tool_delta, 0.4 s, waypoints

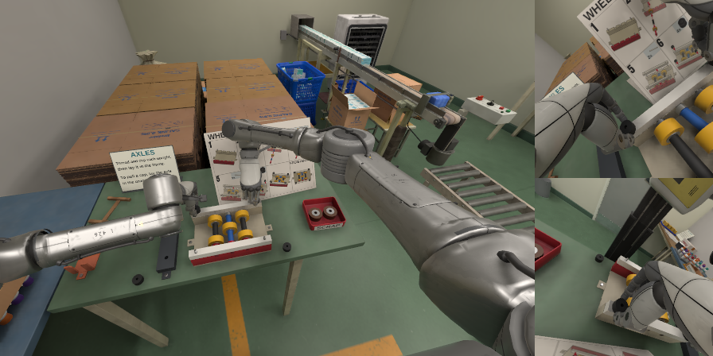R -41 578 501, 0 100 0, 2 0 -100, 12, tips 15 31 134, 16 71 136, 7 47 80, -11 43 71. L -245 579 455, 0 100 0, 13 0 -99, 12, tips 15 -31 134, 16 -70 136, 7 -47 80, -11 -43 71. Base. Camera 665, 0 69 72, 100 0 0

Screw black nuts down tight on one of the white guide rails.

R501501499500501500488t505542480i508456478m500500494r500500495 L500500500499500500488t504461482i507539480m500500494r500500495 B500500501
